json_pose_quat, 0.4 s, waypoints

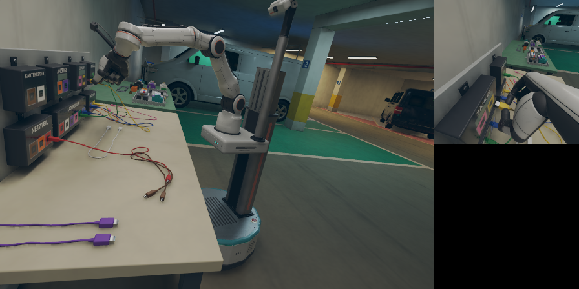R 784 3 1043, 49 -15 -86, -31 -95 -1, 2, tips 25 50 155, 26 82 156, 9 64 89, -14 62 79, -31 60 72. Base. Camera 827 1142 1210, -50 -80 -31, -86 47 18
{"arm": {"position": [0.784, 0.003, 1.043], "rotation": [0.038, 0.952, -0.153, 0.263], "gripper": 0.002, "thumb": [0.025, 0.050, 0.155], "index": [0.026, 0.082, 0.156], "middle": [0.009, 0.064, 0.089], "ring": [-0.014, 0.062, 0.079], "little": [-0.031, 0.060, 0.072]}, "base": [0.000, 0.000, 0.000]}

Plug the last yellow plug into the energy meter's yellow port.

{"arm": {"position": [0.795, 0.002, 1.041], "rotation": [0.039, 0.952, -0.154, 0.262], "gripper": 0.000, "thumb": [0.027, 0.059, 0.151], "index": [0.027, 0.074, 0.153], "little": [-0.031, 0.060, 0.071]}, "base": [-0.001, 0.000, 0.000]}
